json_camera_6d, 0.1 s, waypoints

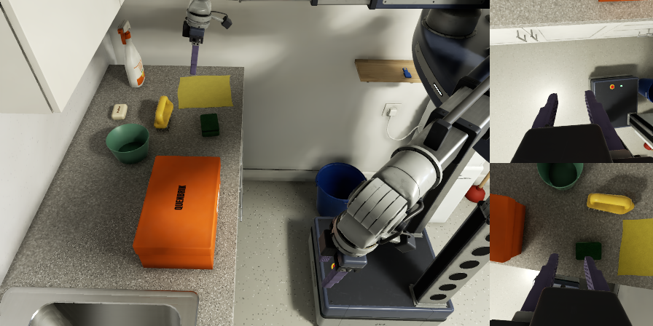R -158 -298 1141, -18 71 67, -4 -69 72, 36. L 152 200 690, -11 59 80, 1 -80 59, 38. Camera 945, 1 -68 -74
{"right": {"position": [-0.158, -0.298, 1.141], "rotation": [-0.982, -0.109, -0.153, -0.036, -0.691, 0.722], "gripper": 0.036}, "left": {"position": [0.152, 0.200, 0.690], "rotation": [-0.994, -0.070, -0.084, 0.006, -0.804, 0.594], "gripper": 0.038}}

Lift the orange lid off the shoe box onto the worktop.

{"right": {"position": [-0.160, -0.282, 1.116], "rotation": [-0.951, -0.174, -0.256, -0.082, -0.656, 0.750], "gripper": 0.000}, "left": {"position": [0.088, 0.192, 0.691], "rotation": [-0.992, -0.076, -0.098, 0.005, -0.814, 0.580], "gripper": 0.000}}
